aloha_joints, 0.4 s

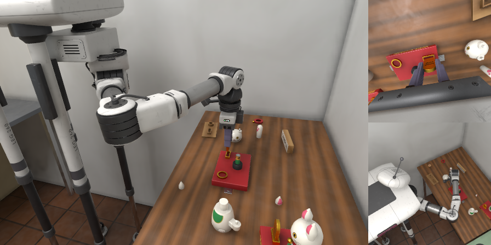R joints 65 92 -85 120 -87 93 -120, 660 -36 86, 1 0 -100, 8 100 0, 29. Torso joints 641. Base. Camera 677 -744 531, -21 86 -47, 98 21 -4
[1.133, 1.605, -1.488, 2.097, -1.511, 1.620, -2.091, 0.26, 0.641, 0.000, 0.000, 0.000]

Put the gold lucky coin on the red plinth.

[1.138, 1.596, -1.508, 2.093, -1.532, 1.609, -2.101, 0.13, 0.641, 0.000, 0.000, 0.000]
